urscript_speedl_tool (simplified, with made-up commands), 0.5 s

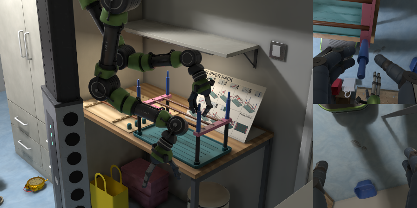R 19 928 1406, 0 100 0, 89 0 45, 126, tips 0 -75 146, 12 74 147, -12 74 147. L 187 731 1635, -2 100 3, 67 4 -74, 33, tips 0 25 146, 12 -24 147, -12 -24 147. Base. Camera 1007, 0 39 92, 100 0 0

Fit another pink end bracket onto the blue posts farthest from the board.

right: speedl(in_tool([0.000, 0.000, 0.000, 0.00, 0.00, 0.00]), a=5)
right: rq_move(0)
right: set_thumb([0.000, 0.000, 0.000])
right: set_index([0.000, 0.000, 0.000])
right: set_middle([0.000, 0.000, 0.000])
left: speedl(in_tool([0.034, -0.027, -0.081, -0.01, 0.00, -0.08]), a=5)
left: rq_move(179)
left: set_thumb([0.000, 0.002, 0.000])
left: set_index([0.000, -0.002, 0.000])
left: set_middle([0.000, 0.000, 0.000])
set_base([0.000, 0.000, 0.000])
